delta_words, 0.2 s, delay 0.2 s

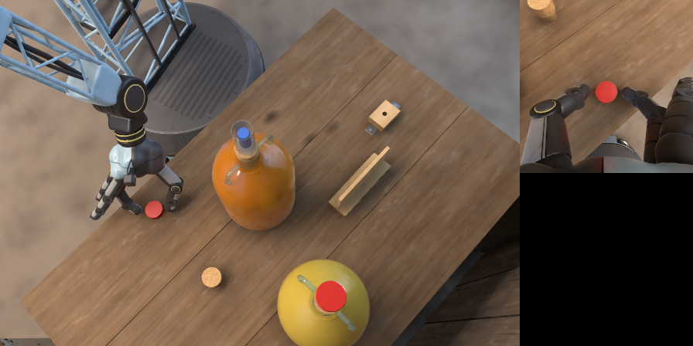R -320 1032 279, 4 82 -58, -100 1 -6, 54, tips 0 -40 176, 30 121 160, 0 38 178, -30 124 157. Camera 1758, -7 94 32, 100 7 0

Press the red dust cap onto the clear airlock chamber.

R down 3 near 1 close 3t500501500i500505496m500499500r500500500
